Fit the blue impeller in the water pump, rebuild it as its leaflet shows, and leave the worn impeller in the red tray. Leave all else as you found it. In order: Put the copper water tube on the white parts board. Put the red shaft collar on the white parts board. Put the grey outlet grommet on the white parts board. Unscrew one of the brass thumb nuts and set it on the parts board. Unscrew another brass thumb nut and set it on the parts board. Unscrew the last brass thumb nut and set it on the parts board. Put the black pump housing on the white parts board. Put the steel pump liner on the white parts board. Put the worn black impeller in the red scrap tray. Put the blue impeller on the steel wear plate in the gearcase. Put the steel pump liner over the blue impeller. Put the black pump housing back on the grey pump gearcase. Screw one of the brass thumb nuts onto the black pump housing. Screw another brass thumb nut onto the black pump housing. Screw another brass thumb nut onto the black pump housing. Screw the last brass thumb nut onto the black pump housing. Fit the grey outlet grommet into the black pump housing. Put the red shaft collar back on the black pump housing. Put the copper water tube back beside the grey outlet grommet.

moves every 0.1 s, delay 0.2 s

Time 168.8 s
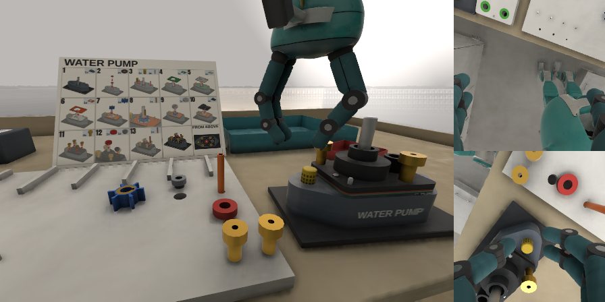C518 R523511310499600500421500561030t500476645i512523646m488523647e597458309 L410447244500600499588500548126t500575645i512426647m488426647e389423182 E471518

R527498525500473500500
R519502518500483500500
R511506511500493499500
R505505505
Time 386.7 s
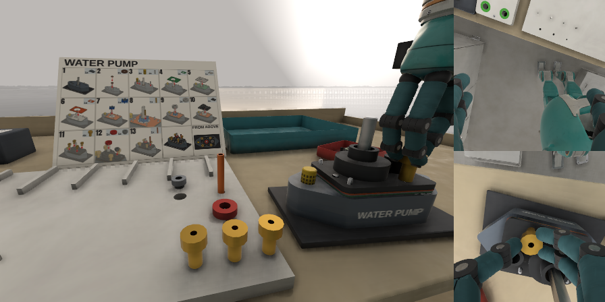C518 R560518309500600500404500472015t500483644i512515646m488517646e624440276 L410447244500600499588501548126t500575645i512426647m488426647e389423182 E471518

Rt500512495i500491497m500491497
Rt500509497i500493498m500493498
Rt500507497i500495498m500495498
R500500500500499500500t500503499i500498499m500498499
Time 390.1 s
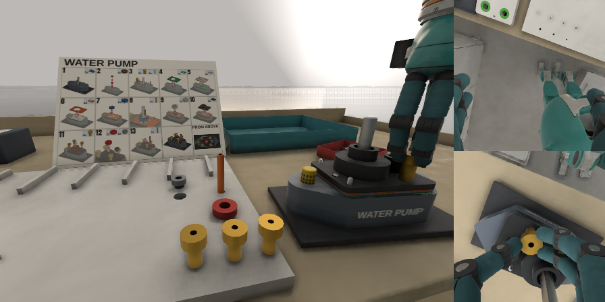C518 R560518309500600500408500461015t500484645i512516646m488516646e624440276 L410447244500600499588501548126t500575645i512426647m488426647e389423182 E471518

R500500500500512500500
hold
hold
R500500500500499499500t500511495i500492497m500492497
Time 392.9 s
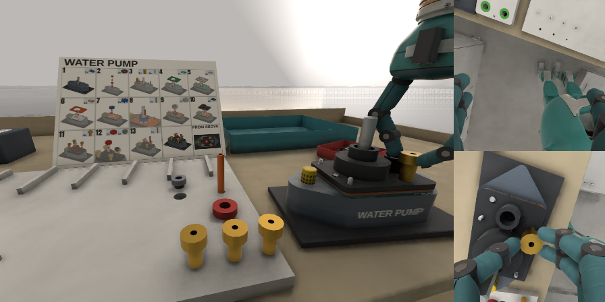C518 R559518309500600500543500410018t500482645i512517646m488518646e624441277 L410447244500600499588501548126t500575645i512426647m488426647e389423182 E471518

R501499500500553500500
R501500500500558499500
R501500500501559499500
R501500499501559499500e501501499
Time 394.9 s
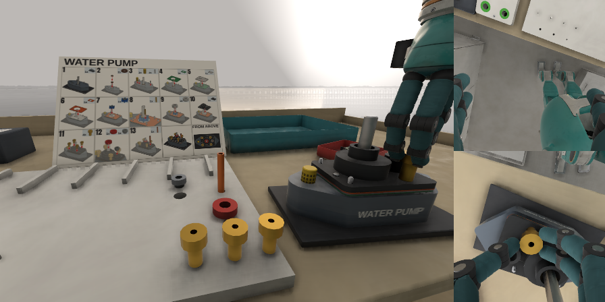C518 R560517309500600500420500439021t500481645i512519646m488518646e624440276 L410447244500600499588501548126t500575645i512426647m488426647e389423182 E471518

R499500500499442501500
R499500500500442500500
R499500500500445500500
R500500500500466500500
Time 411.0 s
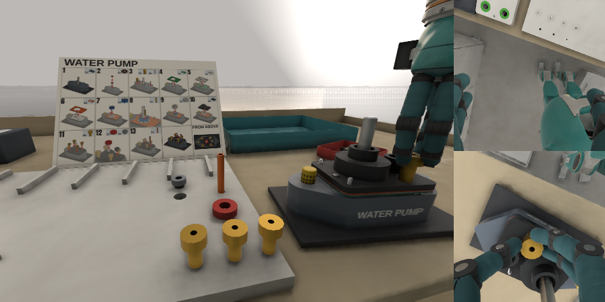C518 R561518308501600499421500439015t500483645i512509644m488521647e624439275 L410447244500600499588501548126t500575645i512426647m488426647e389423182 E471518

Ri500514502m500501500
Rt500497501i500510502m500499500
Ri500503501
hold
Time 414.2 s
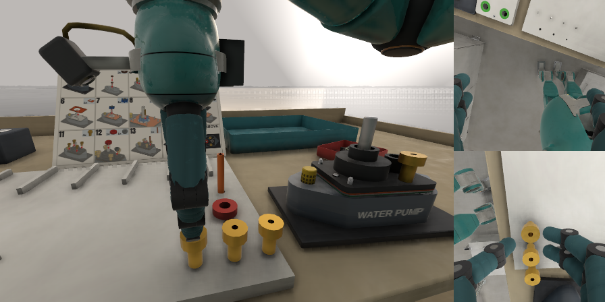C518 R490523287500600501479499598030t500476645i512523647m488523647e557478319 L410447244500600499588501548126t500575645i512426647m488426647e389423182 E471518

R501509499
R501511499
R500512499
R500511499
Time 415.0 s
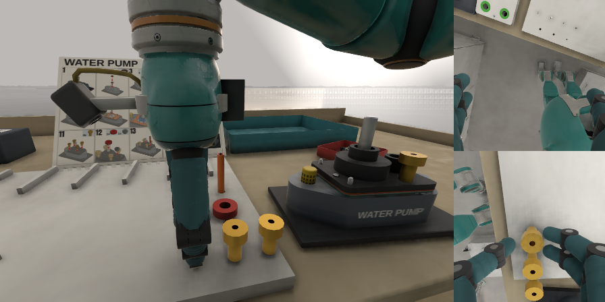C518 R491531286500600501478499598030t500476645i512523647m488523647e558482318 L410447244500600499588501548126t500575645i512426647m488426647e389423182 E471518

hold
Rt500505500i500495500m500495500
hold
Rt500505500i500495500m500494500
Ri500498500m500498500
Rt500504499i500496499m500496499
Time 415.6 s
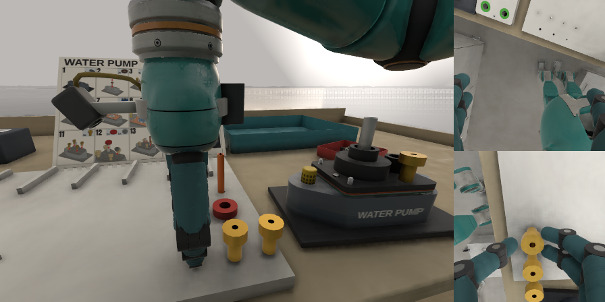C518 R491531286500600501478499598022t500480645i512519647m488519647e558482318 L410447244500600499588501548126t500575645i512426647m488426647e389423182 E471518

Rt500510496i500492497m500492497
Rt500510496i500492497m500491497
hold
Rt500510497i500493498m500491497
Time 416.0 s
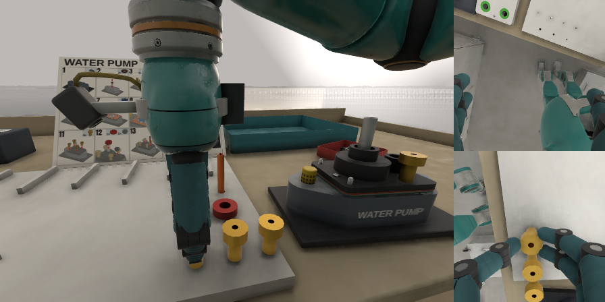C518 R491531286500600501478499598016t500483645i512516646m488517646e558482318 L410447244500600499588501548126t500575645i512426647m488426647e389423182 E471518

Rt500511496i500492497m500490496
hold
Ri500491497
Rt500511495m500490496
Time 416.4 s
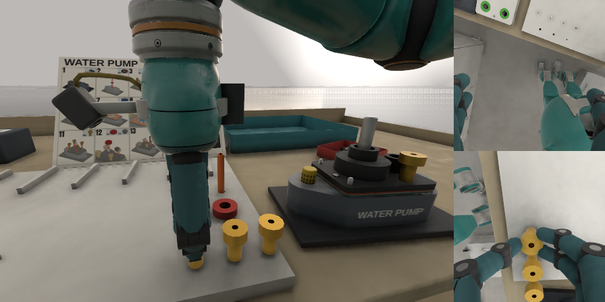C518 R491531286500600501478499598015t500484645i512516646m488516646e558482318 L410447244500600499588501548126t500575645i512426647m488426647e389423182 E471518

R500495500t500512495m500489496
R500483500
R502472502t500513495i500491497
R506464506i500490497m500488496e507471502
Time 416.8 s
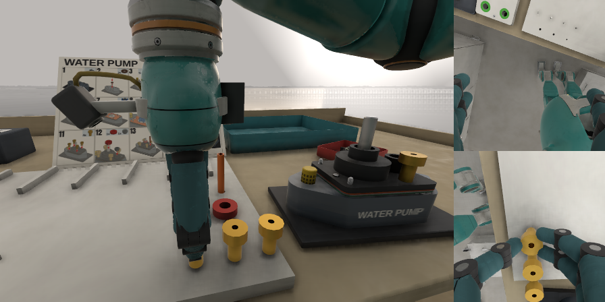C518 R491530286500600501478499598015t500484645i512516646m488516646e558481318 L410447244500600499588501548126t500575645i512426647m488426647e389423182 E471518

R512464510499493500500t500515494i500489496m500487495e517464501
R520473516499477500500e528474499
R525483520500464500500
R524488519500459500500
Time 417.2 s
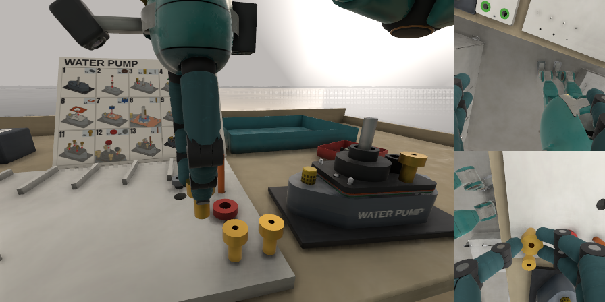C518 R493515289500600500474499597015t500484645i512515646m488516646e561470319 L410447244500600499588500548126t500575645i512426647m488426647e389423181 E471518

R521491517500457500500
R519493515500457499500
R518493515500457499500
R517494514500457500500
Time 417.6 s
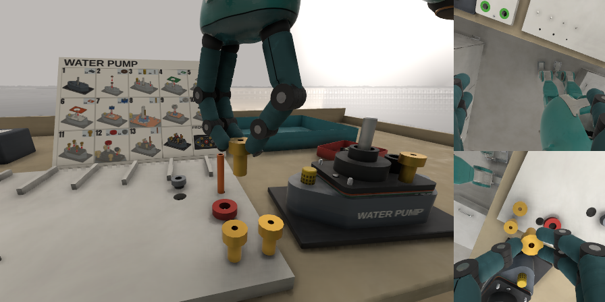C518 R505509298499600500420499560015t500484645i512515646m488516646e577467317 L410448244500600499588501548126t500575645i512426647m488426647e389423181 E471518

R517495514500457500500e522489493
R517495514500457499500e521486493
R517494514500457500500
R517495513500457500500
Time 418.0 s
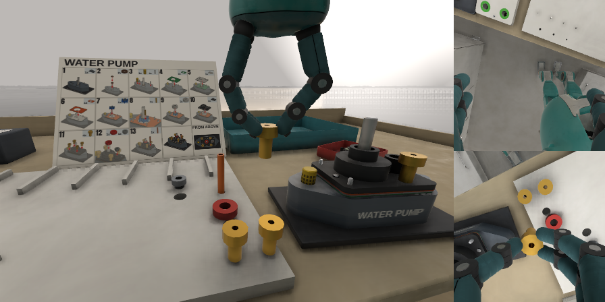C518 R513507304500600500400500498015t500484645i512515646m488516646e587463314 L410447244500600499588501548126t500575645i512426647m488426647e389423181 E471518

R517495514500457500500
R516496514500457500500
R516497513500457499500
R517497513500456499500
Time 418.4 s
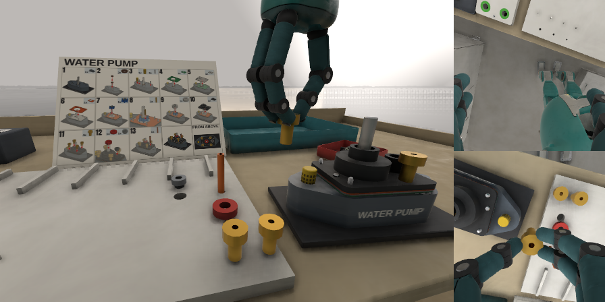C518 R520504310500600500422500438015t500484645i512515646m488516646e594463311 L410447244500600499588501548126t500575645i512426647m488426647e389423182 E471518

R517497514500457500500
R518497515500457500500
R519498515500458500500e516496490
R519500515500459500500e516495489
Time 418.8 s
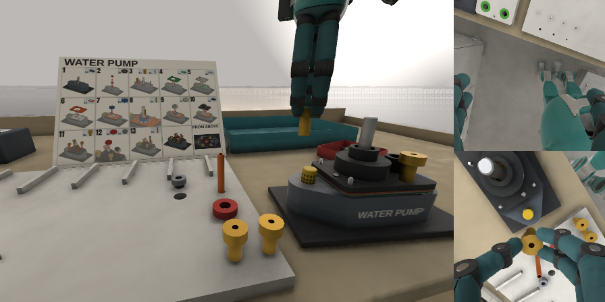C518 R527503316500600500468500405015t500484645i512515646m488516646e599463309 L410447244500600499588500548126t500575645i512426647m488426647e389423182 E471518

R518506514500466500500
R514518511500480500500
R509526507
R504523503500498500500
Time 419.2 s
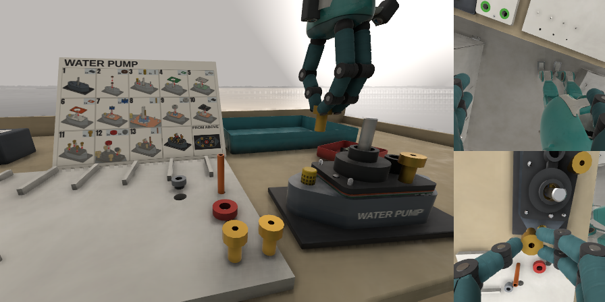C518 R535504322500600500527500404015t500484645i512515646m488516646e606462304 L410447244500600500588500548126t500575645i512426647m488426647e389423181 E471518

R501516500
R499508499
hold
hold
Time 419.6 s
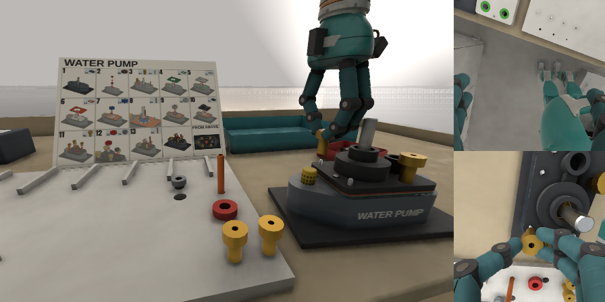C518 R537514324500600500533500406015t500484645i512515646m488516646e609466302 L410448244500600499588501548126t500575645i512426647m488426647e389423181 E471518

hold
R501501501
R501502501
R501503501
R501504500
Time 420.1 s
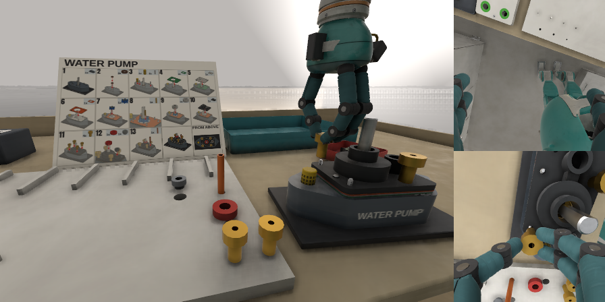C518 R537515324500600500533500406015t500484645i512515646m488516646e609466302 L410448244500600499588501548126t500575645i512426647m488426647e389423181 E471518

R500505500
R500504500
R500503500
R500501500
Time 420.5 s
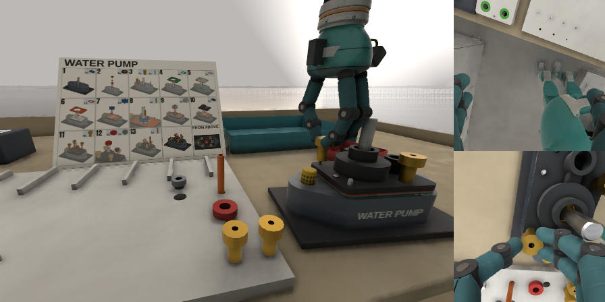C518 R538517324500600500533500406015t500484645i512515646m488516646e609466302 L410448244500600499588501548126t500575645i512426647m488426647e389423181 E471518

hold
hold
R500500500500512500500
R500499500500525500500
R500499500500536500500
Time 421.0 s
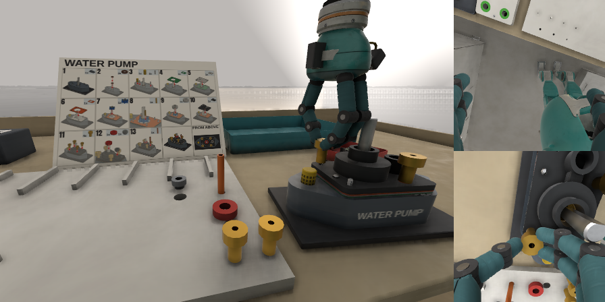C518 R538517324500600500533500406014t500484645i512515646m488516646e609467302 L410448244500600499588501548126t500575645i512426647m488426647e389423181 E471518

R500499500500544500500
R500499500501548500500
R500499500501549499500
R500499500500549500500e499495500
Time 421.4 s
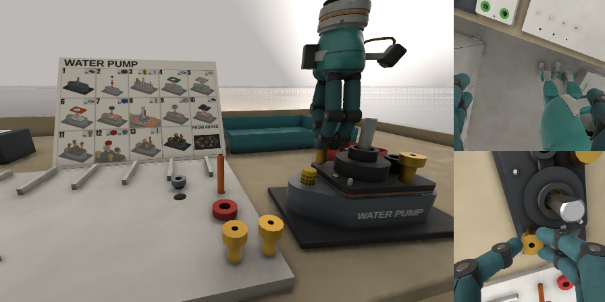C518 R538517324500600500473500404015t500484645i512515646m488516646e609466302 L410448244500600499588501548126t500575645i512426647m488426647e389423181 E471518

R500500500500549500500
R500499500501549500500
R500499500501549500500
R500500500500549500500
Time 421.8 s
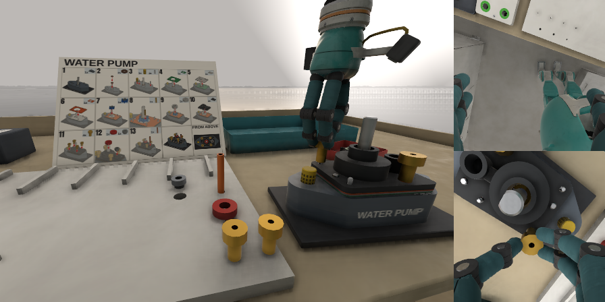C518 R538517324500600500415500447015t500484645i512515646m488516646e610464302 L410447244500600499588501548126t500575645i512426647m488426647e389423182 E471518

R500500501500546500500
R500499501500529500500
hold
hold
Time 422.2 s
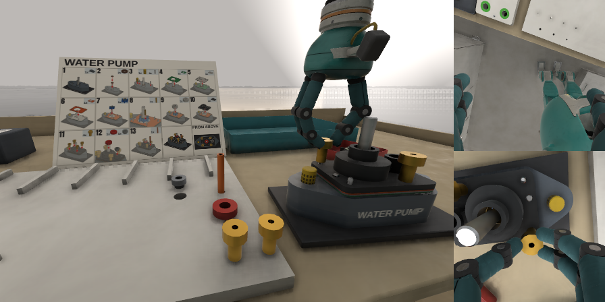C518 R538517324500600500401500513015t500484645i512515646m488516646e610464302 L410447244500600499588501548126t500575645i512426647m488426647e389423182 E471518

R500499501501500500500
hold
hold
R500500502500498500500t500511495i500492497m500490496
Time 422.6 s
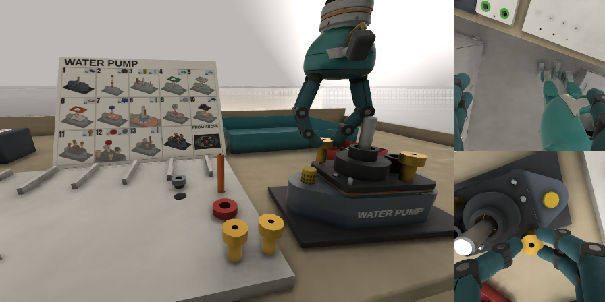C518 R538517324500600500401500517015t500484645i512515646m488516646e610464302 L410447244500600499588501548126t500575645i512426647m488426647e389423182 E471518

R500500502500495500500t500504499i500497499m500496499
R500500502500483500500t500499500i500501500m500501500
R500500502500468500500t500498500i500502500m500502500
R500500501500455500500t500498500i500502500m500503500
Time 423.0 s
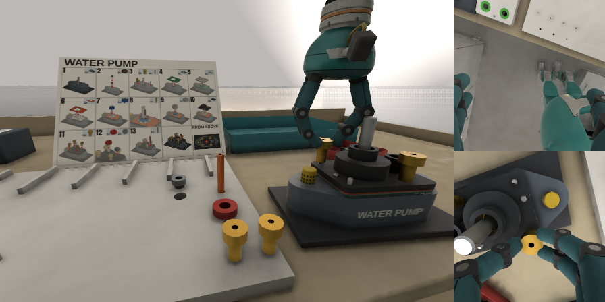C518 R538517324500600500401500511016t500483645i512516646m488516646e610464302 L410447244500600499588501548126t500575645i512426647m488426647e389423182 E471518

R500500501500446500500e500499500
R500500501500442500500
R499500501499441500500
R499500500499442500500i500499499
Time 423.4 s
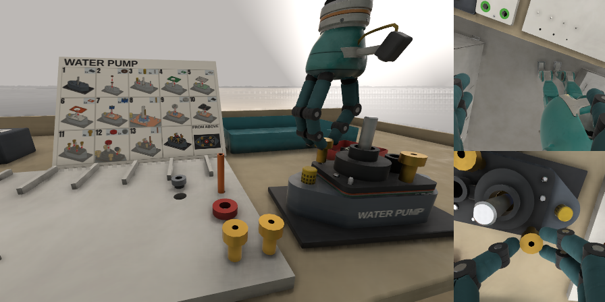C518 R538517324500600500418500443021t500481645i512520646m488519646e610465302 L410447244500600499588501548126t500575645i512426647m488426647e389423181 E471518

R499500500500442500500
R499500500500442500500
R499500500499446500500
R500500500500467500500i500499500
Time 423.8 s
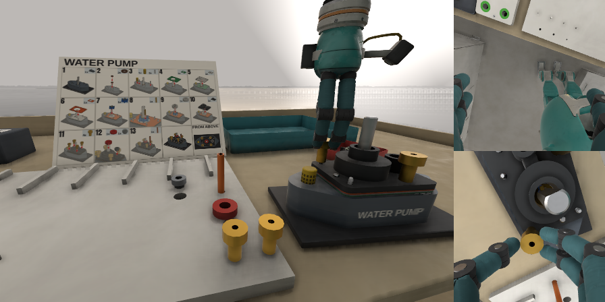C518 R538517324500600500482500402022t500481645i512520646m488519646e609466302 L410447244500600499588501548126t500575645i512426647m488426647e389423182 E471518

R500500500500489500500
hold
hold
Rt500503500i500497501m500496500
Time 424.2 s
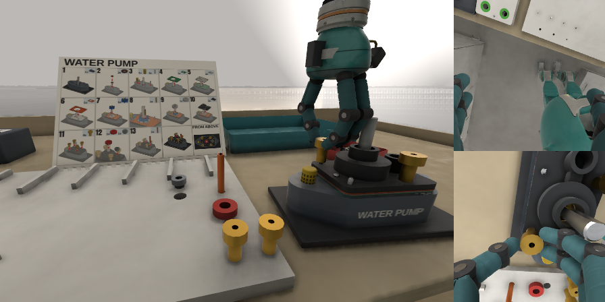C518 R538517324500600500533500406021t500481645i512519646m488519646e609467303 L410447244500600499588501548126t500575645i512426647m488426647e389423182 E471518

R500500500500502500500
R500500500500503500500t500499500i500501500m500500501
R500500501500506500500t500506498i500497498m500496498
R500500501500516500500t500512495i500492496m500491496e501495499
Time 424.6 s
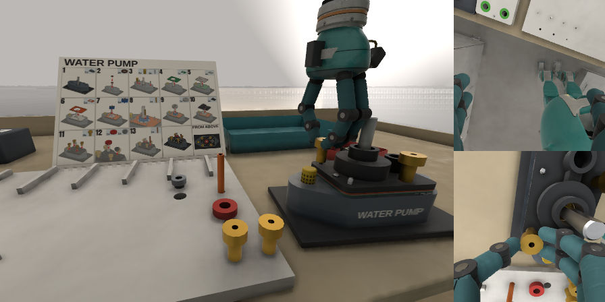C518 R537517324500600500531500405019t500482646i512518647m488518647e609467303 L410447244500600499588501548126t500575645i512426647m488426647e389423182 E471518

R500500500501529500500t500516493i500488496m500487495
R501499500501543500500m500487495
R501499500500553500500t500514494m500486495
R500499500500557500500
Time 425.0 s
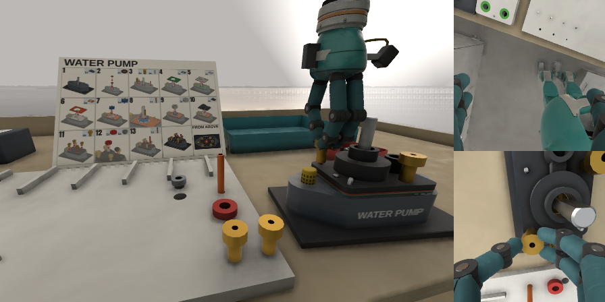C518 R538517324500600500499500400016t500484644i512517645m488518646e609466302 L410447244500600499588501548126t500575645i512426647m488426647e389423181 E471518

R500499500501558500500
R500499499501559500500
R500499499501559500500
R500499500500558500500
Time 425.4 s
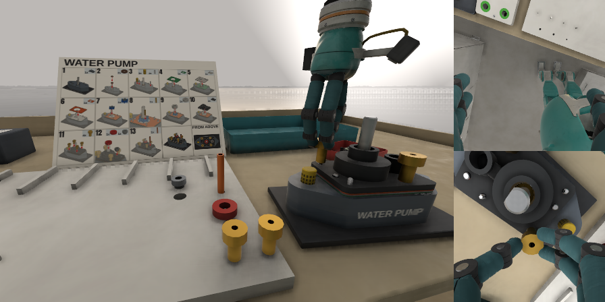C518 R538517324500600500423500436016t500484644i512516646m488517646e609465302 L410447244500600499588501548126t500575645i512426647m488426647e389423181 E471518

R500499500500555500500
R499499500500534500500e499495500
hold
R500499501501502500500
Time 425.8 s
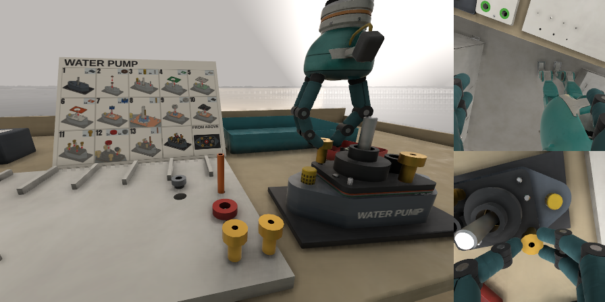C518 R538517324500600500401500513016t500484644i512516646m488517646e610465302 L410447244500600499588501548126t500575645i512426647m488426647e389423182 E471518

hold
hold
R500500501500498500500t500511496i500493498m500491497
R499499501500495500500t500504499i500497499m500497499
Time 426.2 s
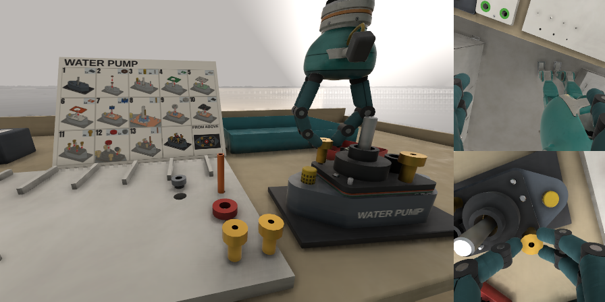C518 R538517324500600500402500517016t500484645i512516646m488517646e610463301 L410447244500600499588501548126t500575645i512426647m488426647e389423182 E471518

R499499501500483500500t500499500i500501500m500501500
R500500501500468500500t500498500i500502500m500502500
R500500502500454500500
R500500501499445500500t500500499
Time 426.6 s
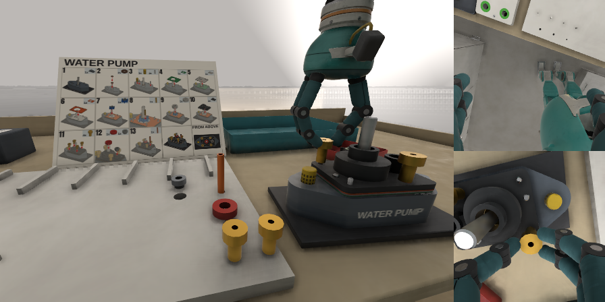C518 R538517324500600500400500492020t500481645i512518646m488518646e610464302 L410447244500600499588501548126t500575645i512426647m488426647e389423182 E471518

R500501500499442500500
R499501501500442500500
R499500501500442500500
R499499500500442500500
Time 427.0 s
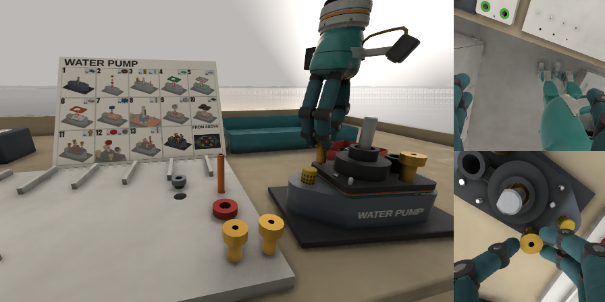C518 R538517324500600500441500419021t500481644i512519646m488519646e609465302 L410447244500600499588501548126t500575645i512426647m488426647e389423182 E471518

R499500500500441500500e498499501
R499501500500446500500
R500500500500467500500
R500500500500488500500
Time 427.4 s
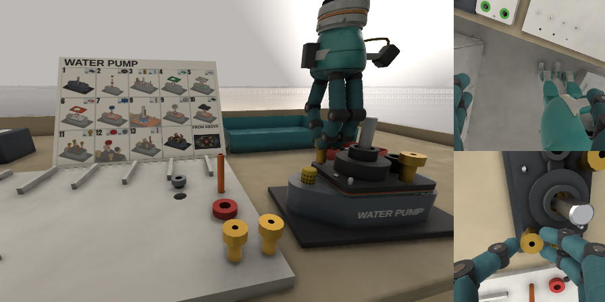C518 R537517324500600500523500403021t500481644i512519646m488519646e609466303 L410447244500600499588501548126t500575645i512426647m488426647e389423182 E471518

Ri500498499
R500500500
Rt500502501i500501500m500497500
R500500500500501500500i500502501m500496500
R500500500500502500500t500500501m500499500
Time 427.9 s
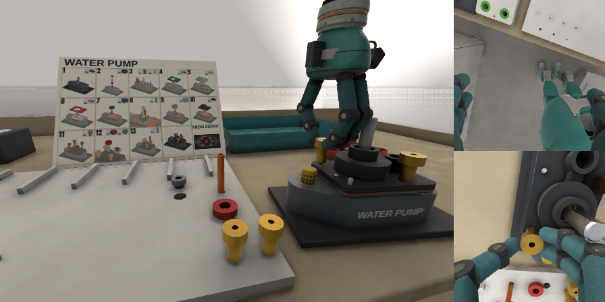C518 R537517324500600500533500406021t500481644i512519646m488519646e609466303 L410447244500600499588501548126t500575645i512426647m488426647e389423182 E471518

R500500500500503500500t500502499i500498500m500498499
R500500500500506500500t500506497i500494498m500495498
R500500501500516500500
R501500501500529500500
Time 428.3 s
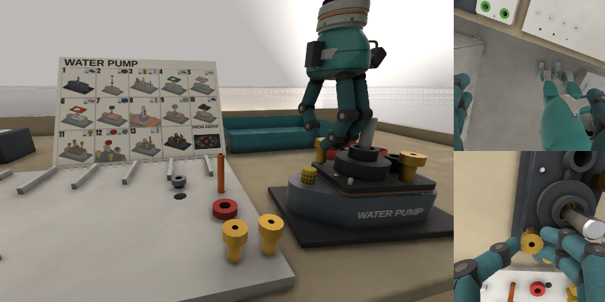C518 R537517324500600500528500404018t500483645i512519646m488517646e609466303 L410447244500600499588501548126t500575645i512426647m488426647e389423182 E471518

R501499500500543500500t500506498i500494499m500494498
R501499500500553500500t500508497i500493498m500492497
R501500500500557500500t500509497
R501500499500558500500t500510496i500491497m500491497
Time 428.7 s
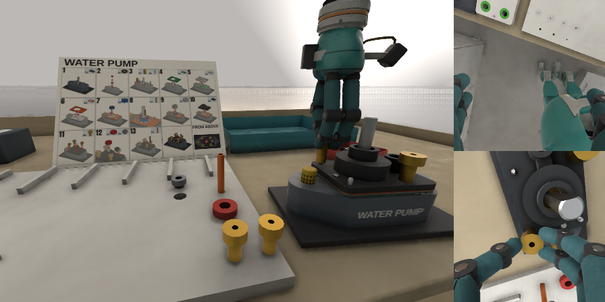C518 R538517324500600500468500405017t500484644i512518646m488517646e609466302 L410447244500600499588501548126t500575645i512426647m488426647e389423182 E471518

R501499499500559499500t500512495i500490497m500490497
R500499499500558499500i500490496e499495500
R500500499501558500500t500514494i500488496m500488496
R500500499501555500500
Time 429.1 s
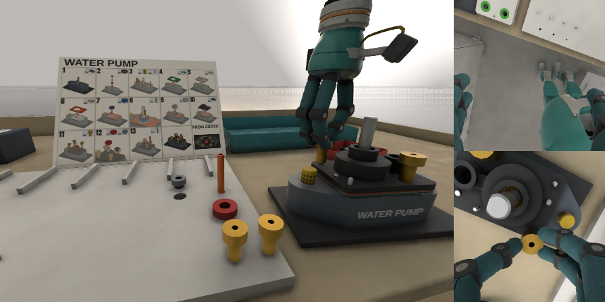C518 R538517324500600499406500465016t500484644i512517646m488516646e609465302 L410447244500600499588501548126t500575645i512426647m488426647e389423181 E471518

R500499500500534500500
R500499500500511500500
R500499500500502500500
hold
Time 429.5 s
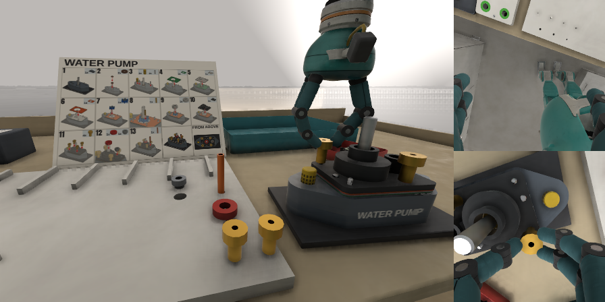C518 R538517324500600500401500516015t500484644i512517646m488515646e610464302 L410447244500600499588501548126t500575645i512426647m488426647e389423181 E471518

Rt500511496i500492498m500492498
R500500500500499500500t500504499i500497499m500497499
R500500500500496500500t500499500i500501500m500501500
R500500501500483500500t500498500i500502500m500502500
R500500501500468500500
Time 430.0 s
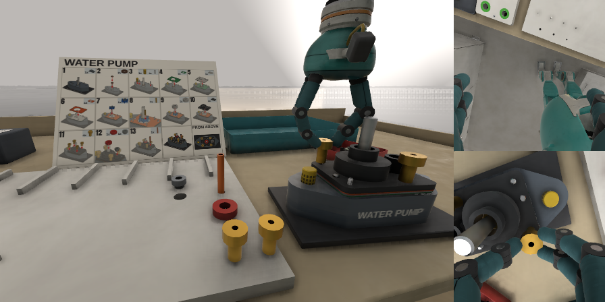C518 R538517324500600500401500516017t500483645i512518646m488516646e610464301 L410447244500600499588501548126t500575645i512426647m488426647e389423181 E471518

R500500501500456500500
R499500500500446500500
R499500500500443500500
R499500501500441500500e499500501
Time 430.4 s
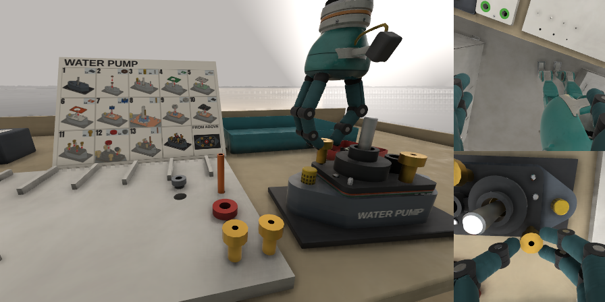C518 R538517324500600500404500472020t500481645i512519646m488518646e610465302 L410447244500600499588501548126t500575645i512426647m488426647e389423181 E471518

R500500501499442500500
R499500500499442500500i500499500
R499500500500441500500
R499500500500445500500
